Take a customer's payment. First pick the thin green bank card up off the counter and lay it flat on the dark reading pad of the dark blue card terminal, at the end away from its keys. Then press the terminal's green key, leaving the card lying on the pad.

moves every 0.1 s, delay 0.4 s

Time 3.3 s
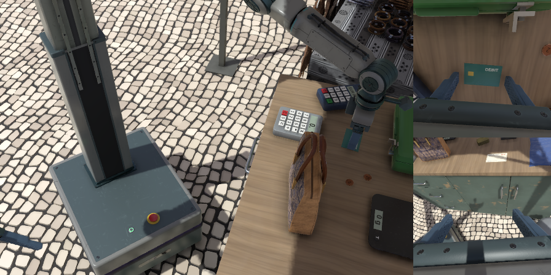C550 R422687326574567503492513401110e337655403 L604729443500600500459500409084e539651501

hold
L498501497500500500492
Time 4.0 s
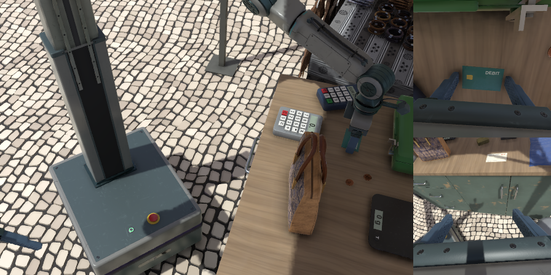C550 R422687326574567503492513401110e337655403 L604733443500600500459500409084e538651500

L485501466
L486501468500501500500
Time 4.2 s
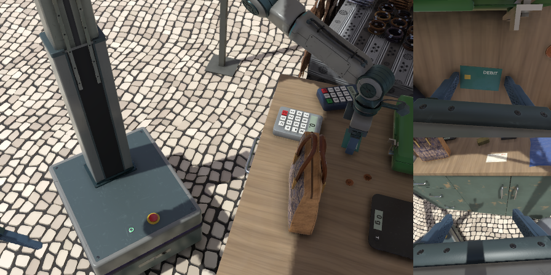C550 R422687326574567503492513401110e337655403 L603732441500600500460500409084e538651498

L488501475500506500500
L492501485500512500500
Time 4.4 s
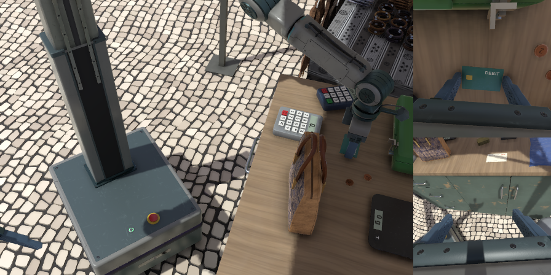C550 R422687326574567503492513401110e337655403 L601732436500600500460500408075e537652495

L496501493500518500500
L497501498500521500500
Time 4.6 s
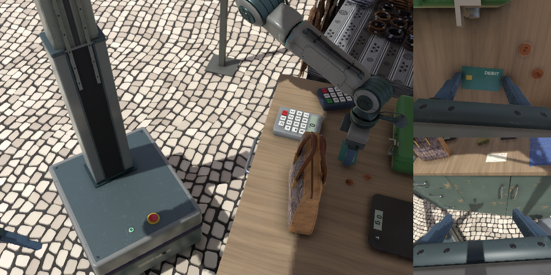C550 R422687326574567503492513401110e337655403 L598732430500600500460500408075e535652490

L498501500500522500500
L499501502500523500500
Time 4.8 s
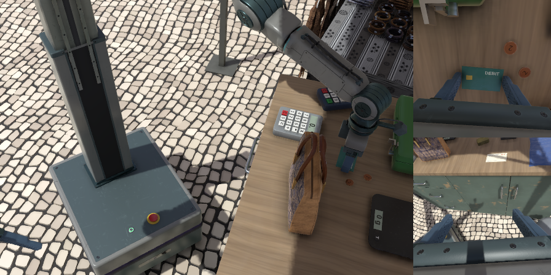C550 R422687326574567503492513401110e337655403 L596732425500600500458500409076e534653486

L499501502500523500500
L500501502500523500500
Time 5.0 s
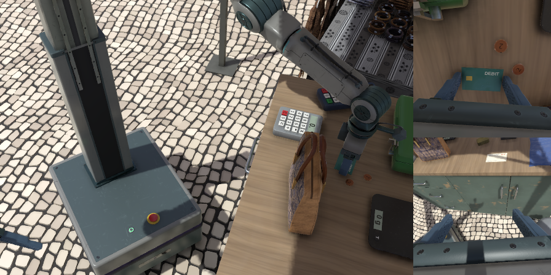C550 R422687326574567503492513401110e337655403 L595733423500600500449500414076e533653485

L500501502500523500500
L500501502500523500500
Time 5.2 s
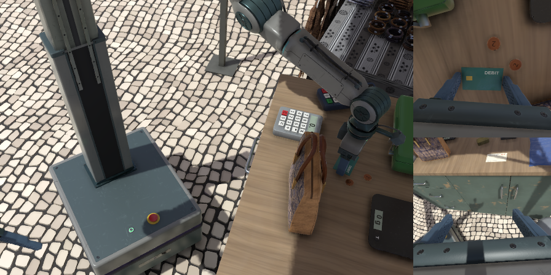C550 R422687326574567503492513401110e337655403 L595733423500600500438500422076e533653484

L500501501500523500500
L500501501500523500500
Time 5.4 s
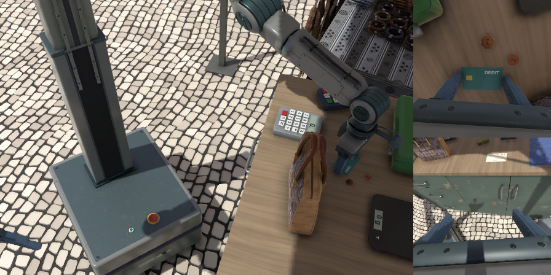C550 R422687326574567503492513401110e337655403 L595733423500600500427500431076e533653485

L500501501500523500500
L500501502500523500500
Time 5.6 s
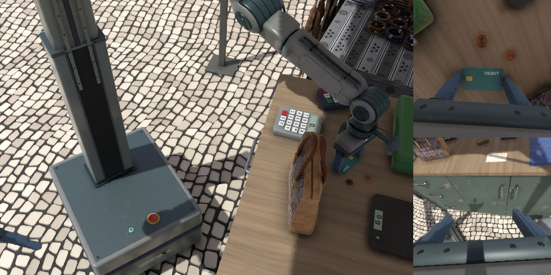C550 R422687326574567503492513401110e337655403 L595733423500600500418500442076e533653485

L500501502500523500500
L500501502500522500500
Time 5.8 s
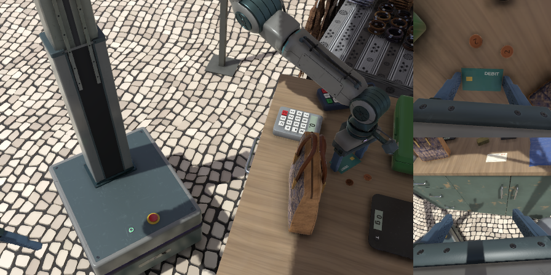C550 R422687326574567503492513401110e337655403 L595733423500600500411500455076e533653485

L500501502500522500500
L500501502500521500500
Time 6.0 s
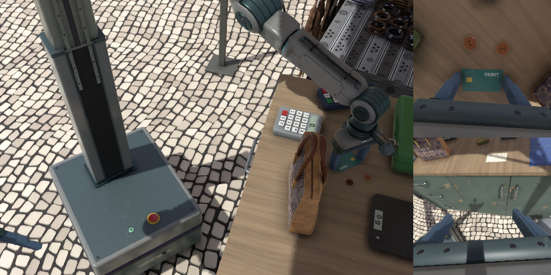C550 R422687326574567503492513401110e337655403 L595733423500600500405500468076e533653484

L500501502500518500500
L500501502500515500500
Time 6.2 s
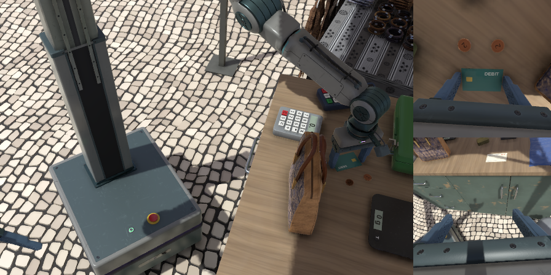C550 R422687326574567503492513401110e337655403 L595733423500600500402500482076e533653485

L500501501500512500500
L500501501500511500500
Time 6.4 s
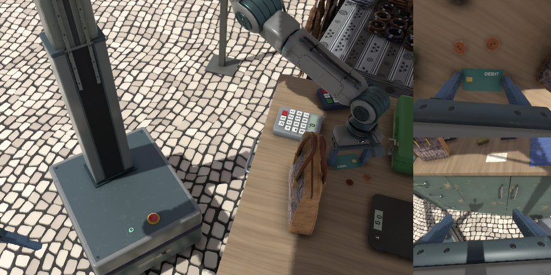C550 R422687326574567503492513401110e337655403 L595733423500600500400500495076e533653485

L500501501500511500500
L500501502500511500500
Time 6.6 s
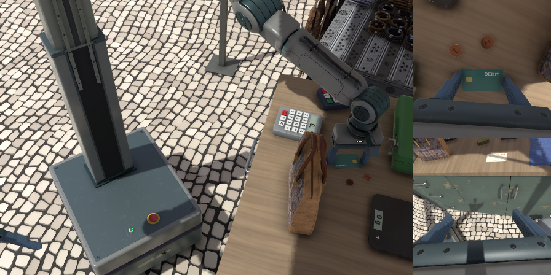C550 R422687326574567503492513401110e337655403 L595733423500600500400500507076e533653485

L500501502500510500500
L500501502500508500500
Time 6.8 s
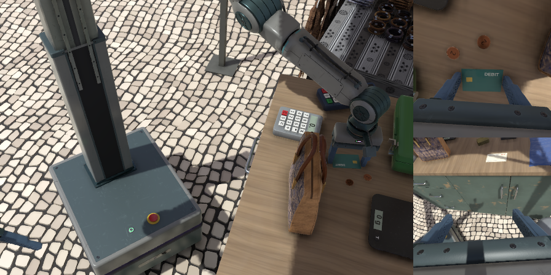C550 R422687326574567503492513401110e337655403 L595733423500600500401500515076e533653485

L500501502500505500500
hold
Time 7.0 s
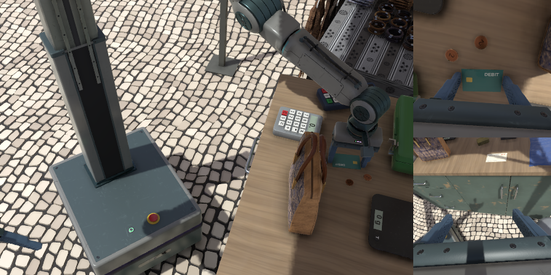C550 R422687326574567503492513401110e337655403 L595733423500600500402500522076e533653485

hold
hold
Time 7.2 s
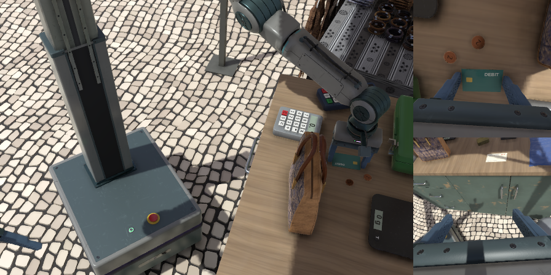C550 R422687326574567503492513401110e337655403 L595733423500600500404500528076e533653485

L498501504500497500500
L495501506500494500500
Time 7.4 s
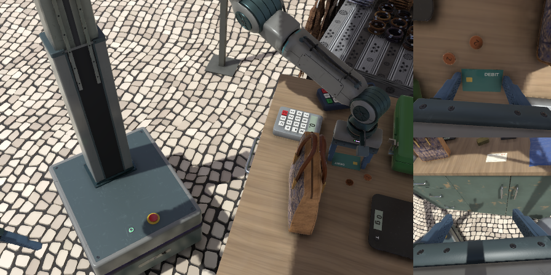C550 R422687326574567503492513401110e337655403 L595733423500600500405500532076e533653485

L487501508
L479501509
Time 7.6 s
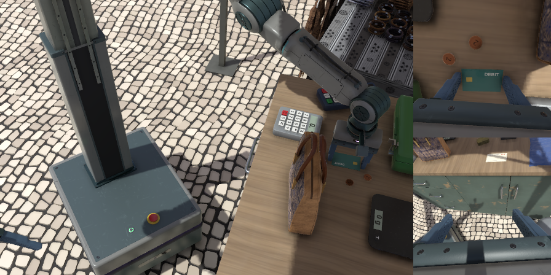C550 R422687326574567503492513401110e337655403 L595733423500600500405500532076e533653485

L471501511500500500500
L466501511
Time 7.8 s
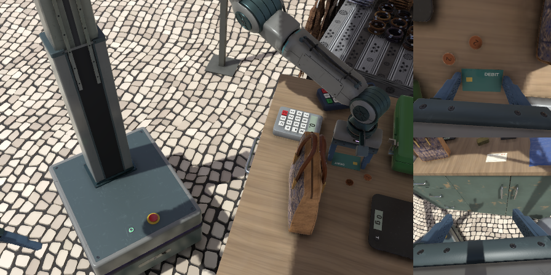C550 R422687326574567503492513401110e337655403 L595733423500600500405500532076e533653485

L465501511500501500500
L464501511
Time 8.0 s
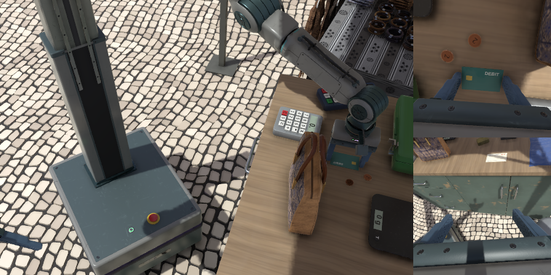C550 R422687326574567503492513401110e337655403 L594732424500600500404500528075e532654487

L465501511500501500500
L466501511500502500500
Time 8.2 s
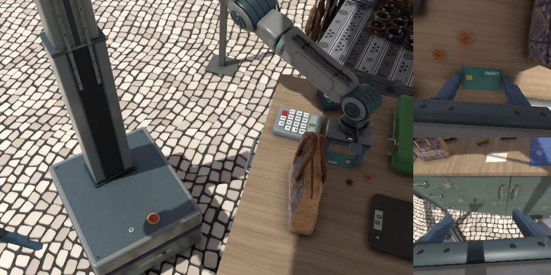C550 R422687326574567503492513401110e337655403 L589732426500600500404500528075e529656491

L465501512
L464501512
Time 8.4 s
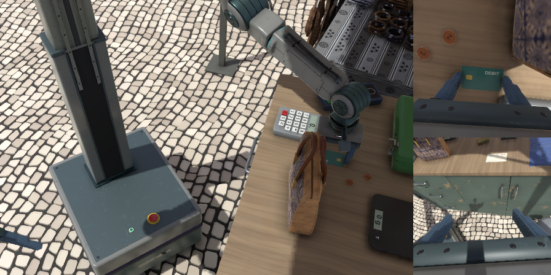C550 R422687326574567503492513401110e337655403 L583732427500600500404500529075e526659495

L464501512500501500500
L465501512500501500500
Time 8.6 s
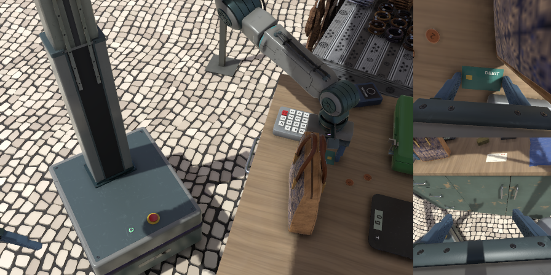C550 R422687326574567503492513401110e337655403 L577732429501600500404501529075e522661499

L465501512
L465501512500501501500
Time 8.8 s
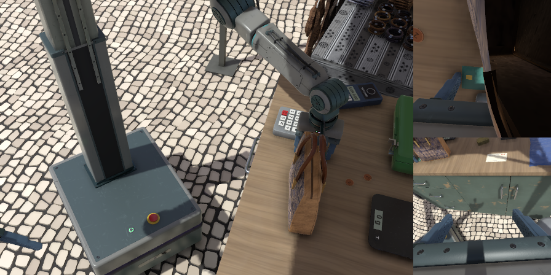C550 R422687326574567503492513401110e337655403 L571732431500600500405500530075e518662503

L465501512
L467501512
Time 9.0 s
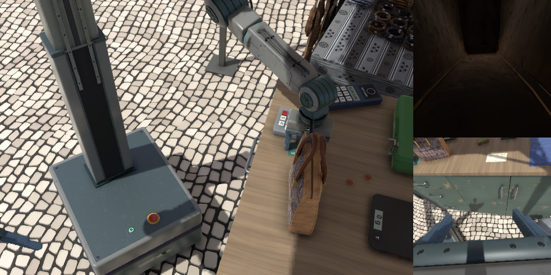C550 R422687326574567503492513401110e337655403 L565732433500600500405500531075e514664507

L470501511
L475501509500500500500
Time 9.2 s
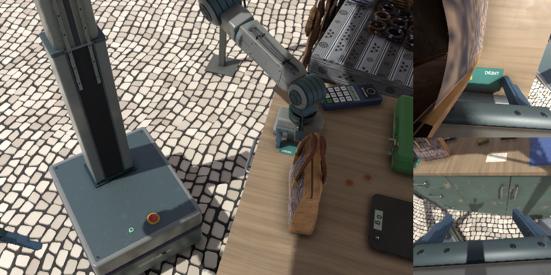C550 R422687326574567503492513401110e337655403 L559732435500600500405501532075e510665510

L480501507
L486501505
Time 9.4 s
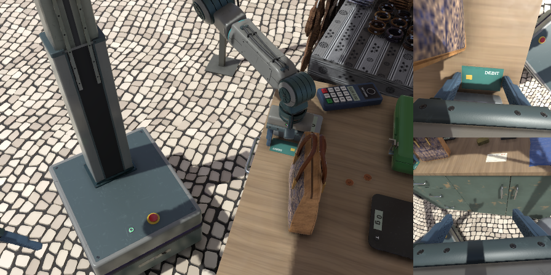C550 R422687326574567503492513401110e337655403 L553733437500600500405500532076e506666513

L492500504
hold
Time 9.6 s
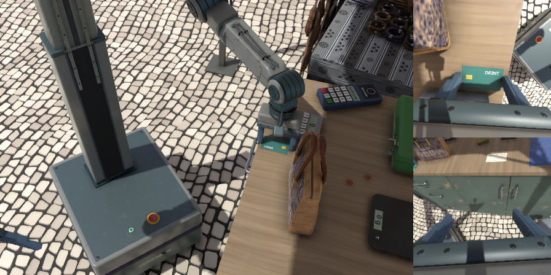C550 R422687326574567503492513401110e337655403 L548733439500600500405500532076e501666516

hold
hold
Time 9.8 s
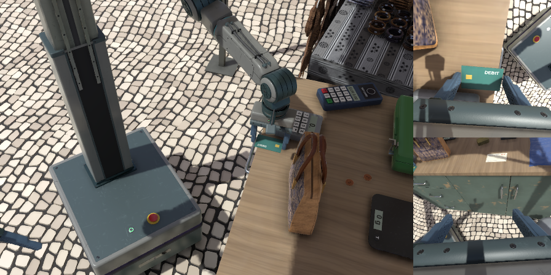C550 R422687326574567503492513401110e337655403 L544733440500600500405501532076e498667518

L501497501500500500504
L500493501
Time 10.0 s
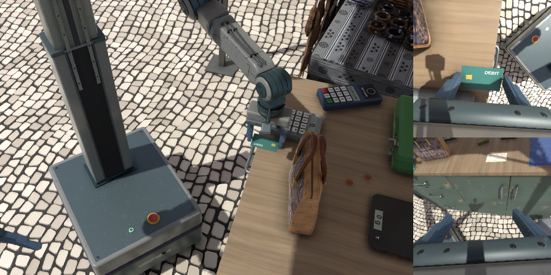C550 R422687326574567503492513401110e337655403 L542733441501600500405501532076e496667519

L493486501499497501500
L485482501497492501497
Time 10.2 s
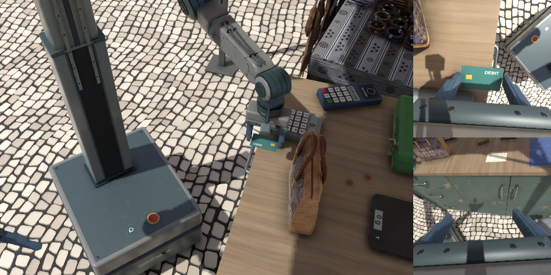C550 R422687326574567503492513401110e337655403 L542733441500600500405500532076e496667519

L483485501495482501497
L487491501492472501500
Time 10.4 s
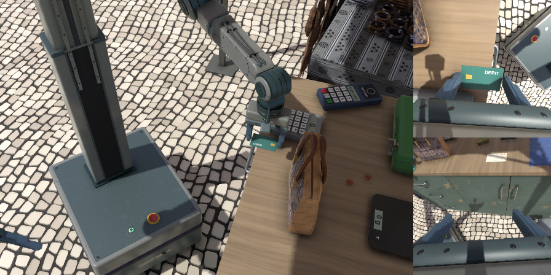C550 R422687326574567503492513401110e337655403 L542732441500600500405500532076e496667519

L490496500490466501497
L492498500489464500500
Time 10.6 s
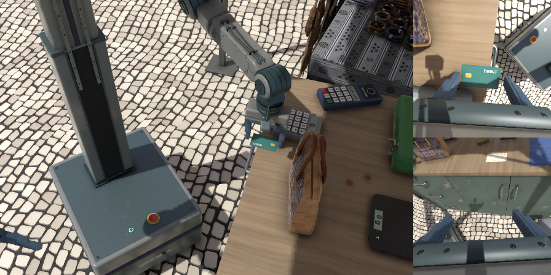C550 R422687326574567503492513401110e337655403 L540730441500600499405500530080e496667520

L493499501489464499497
L492498501489464497497
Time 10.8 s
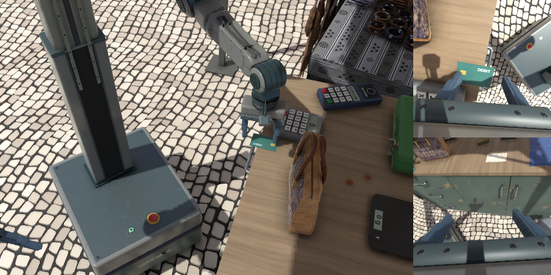C550 R422687326574567503492513401110e337655403 L537727441500600496402501519073e494667522

L492498501490465496497
L492499501490465495500
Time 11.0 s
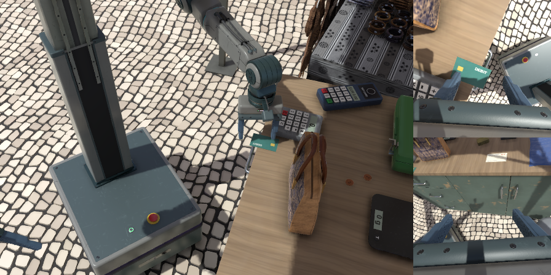C550 R422687326574567503492513401110e337655403 L535727441501599490400500497077e493666526

L497501502491464494497
L503503502492464493500
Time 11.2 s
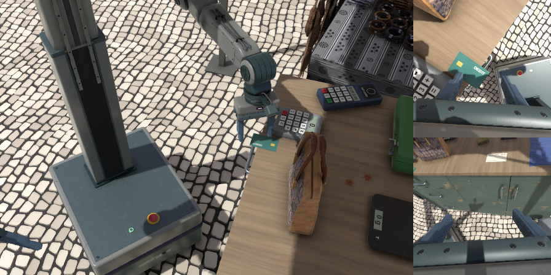C550 R422687326574567503492513401110e337655403 L534727441505599484403500474070e490666529

L508504503493464492497
L511504503494465492500
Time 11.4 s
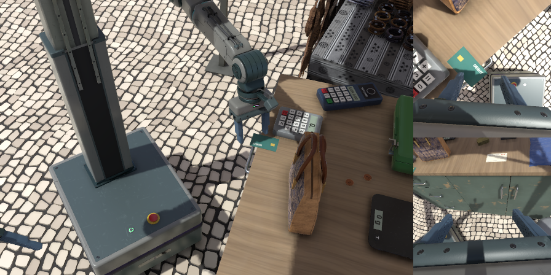C550 R422687326574567503492513401110e337655403 L533727441511597479411501453067e485665532

L511504504495468492497
L511504503496473493500
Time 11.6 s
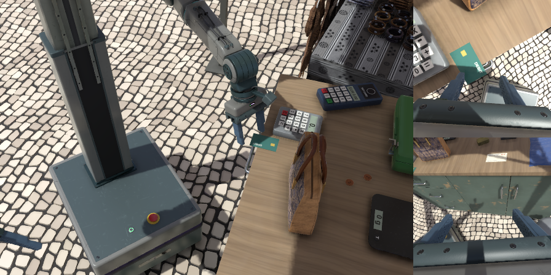C550 R422687326574567503492513401110e337655403 L532727442520595477424500435064e480665533

L508505503497483495500
L504505502
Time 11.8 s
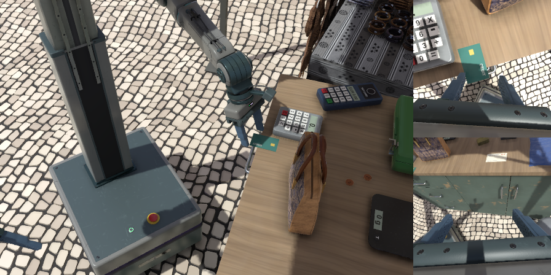C550 R422687326574567503492513401110e338655403 L534728442530593479441501419061e475665533

L501505501500498499500
L500506501
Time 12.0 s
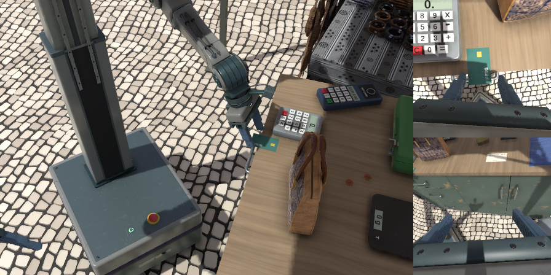C550 R422687326574567503492513401110e338655403 L536729442538591483458500409058e472666531

hold
L500502501500500500497
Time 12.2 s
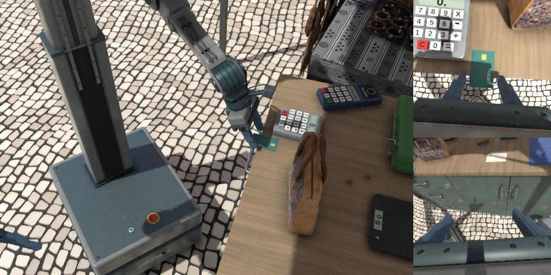C550 R422687326574567503492513401110e338655403 L537730443542590485467500406058e470666529

hold
hold
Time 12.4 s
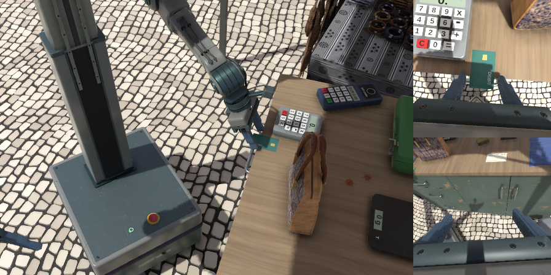C550 R422687326574567503492513401110e338655403 L537731443542589486468500405058e470666528

hold
hold
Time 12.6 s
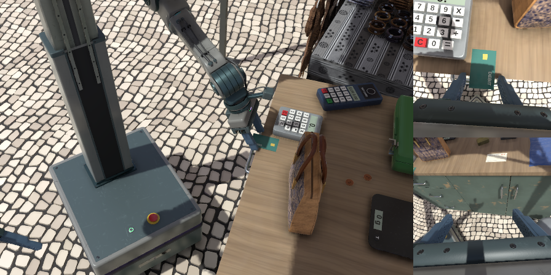C550 R422687326574567503492513401110e338655403 L537732443542590486468500405058e470666528

L501499501500500500497
hold
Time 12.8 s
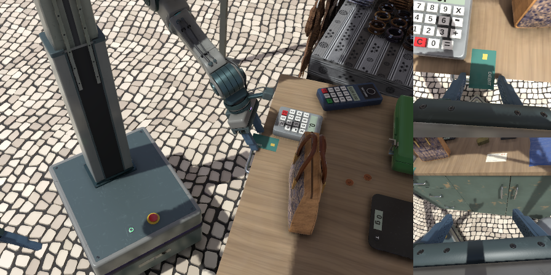C550 R422687326574567503492513401110e337655403 L537732443542589486468500405058e470666528

L500499501500500500497
hold
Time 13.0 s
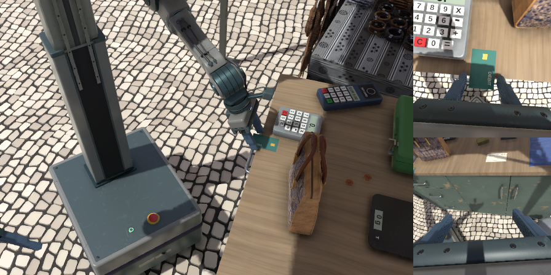C550 R422687326574567503492513401110e337655403 L537732443542589486468500405055e470666528

L500500501500500500497
hold
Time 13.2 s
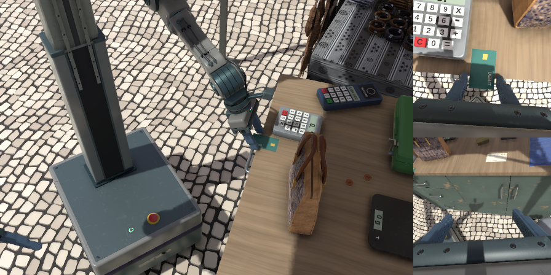C550 R422687326574567503492513401110e337655403 L537732443542589486468500405052e470666528

L500500501500500500497
hold
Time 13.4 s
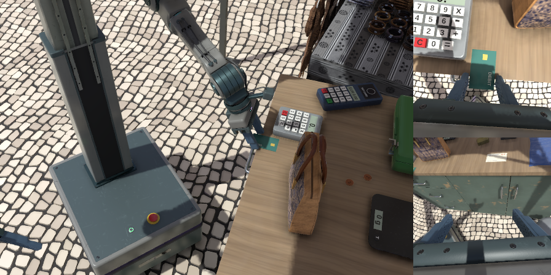C550 R422687326574567503492513401110e337655403 L537732443542590486468500405049e470666528

hold
hold
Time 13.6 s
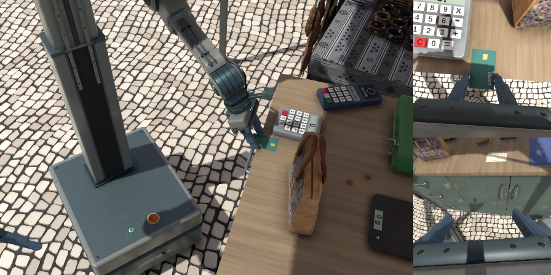C550 R422687326574567503492513401110e338655403 L537732443542589486468500405047e470666528

hold
L500489501
L502478502500501500500
L511464506499503500500
L521460512499507500500
L536468520500513500500
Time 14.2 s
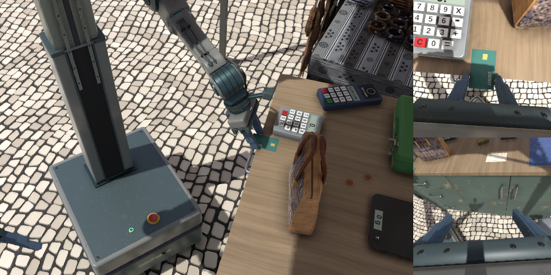C550 R422687326574567503492513401110e338655403 L537732443542589486468501405047e470666528

L546482527500518501500
L553493531501520501500
